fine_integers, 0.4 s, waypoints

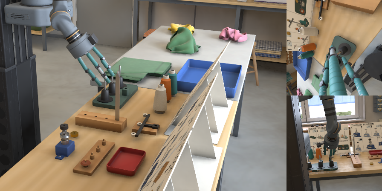R 459 -167 107, 57 16 -80, -29 -88 -38, 59. Base. Camera 1075 -1656 682, -27 89 -37, 95 30 3
45884,-16722,10730,-26709,5789,-7981,5928,0,0,0

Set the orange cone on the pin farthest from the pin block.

57465,-10849,13494,-22917,9593,-6418,7408,-1,23,-1
